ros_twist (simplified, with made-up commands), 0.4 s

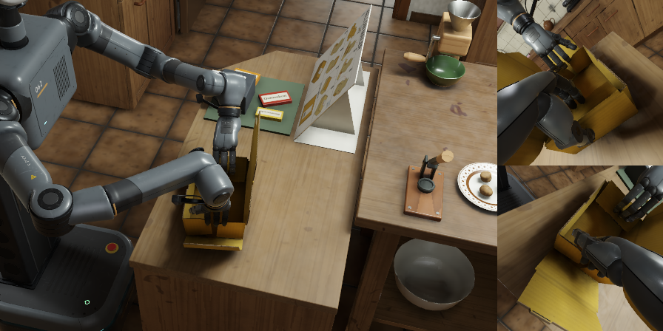R 602 -202 875, 9 -32 -94, -17 93 -33, 0, tips 67 95 80, 27 81 105, 6 85 111, -16 79 105. L 569 52 867, 6 -12 -99, -13 98 -13, 47, tips 17 -16 123, 26 -78 125, 6 -80 125, -15 -78 121. Base. Camera 861 -1195 2179, -12 69 -72, 98 21 4

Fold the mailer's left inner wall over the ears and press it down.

right_twist: {linear: {x: 0.000, y: 0.000, z: 0.000}, angular: {x: 0.00, y: 0.00, z: 0.00}}
right_gripper: {position: 0.000}
right_thumb: {thumb_x: 0.000, thumb_y: 0.000, thumb_z: 0.000}
right_index: {index_x: 0.000, index_y: 0.000, index_z: 0.000}
right_middle: {middle_x: 0.000, middle_y: 0.000, middle_z: 0.000}
right_ring: {ring_x: 0.000, ring_y: 0.000, ring_z: 0.000}
left_twist: {linear: {x: 0.018, y: 0.019, z: -0.034}, angular: {x: 0.12, y: 0.02, z: -0.01}}
left_gripper: {position: 0.042}
left_thumb: {thumb_x: 0.000, thumb_y: -0.007, thumb_z: 0.000}
left_index: {index_x: 0.000, index_y: -0.009, index_z: 0.000}
left_middle: {middle_x: 0.000, middle_y: 0.000, middle_z: 0.000}
left_ring: {ring_x: 0.001, ring_y: 0.014, ring_z: 0.000}
cmd_vel: {linear: {x: 0.000, y: 0.000}, angular: {z: 0.000}}
